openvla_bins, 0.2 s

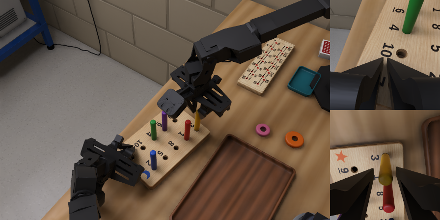R 80 8 830, 1 59 81, 69 58 -43, 25. L -85 99 845, 37 -15 92, 86 43 -28, 4. Camera 771, -1 -59 -81

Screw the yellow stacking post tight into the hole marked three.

130 130 129 128 76 55 96 128 128 128 128 128 128 16
